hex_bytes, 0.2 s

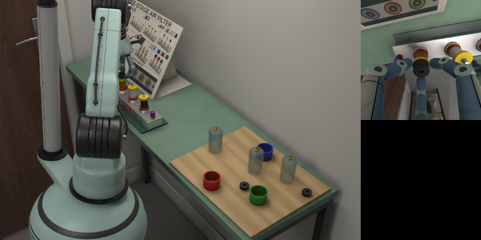R -231 1020 1700, 0 100 -1, -8 -1 -100, 35, tips 0 -25 147, 22 13 146, -22 13 147. Base. Camera 1991, -1 59 81, 100 1 0

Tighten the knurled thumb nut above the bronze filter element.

800800800800800800CCA80084C7FF7D97E580D83E7DA7FF800800800
